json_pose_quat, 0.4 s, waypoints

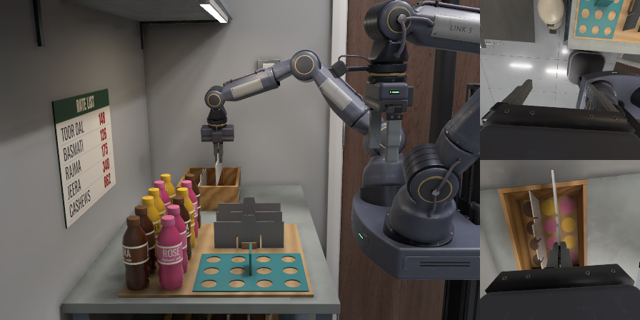R 592 -359 148, 0 -16 -99, -100 -1 0, 2. L 218 382 335, 0 0 -100, 0 -100 0, 110. Base. Camera 437 1218 510, 5 -97 -23, -100 -5 -2
{"right": {"position": [0.592, -0.359, 0.148], "rotation": [0.057, 0.708, -0.702, 0.057], "gripper": 0.002}, "left": {"position": [0.218, 0.382, 0.335], "rotation": [0.000, 1.000, 0.000, -0.001], "gripper": 0.110}, "base": [0.000, 0.000, 0.000]}

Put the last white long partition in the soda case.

{"right": {"position": [0.593, -0.362, 0.125], "rotation": [0.048, 0.709, -0.702, 0.050], "gripper": 0.000}, "left": {"rotation": [0.000, 1.000, 0.000, 0.000]}}
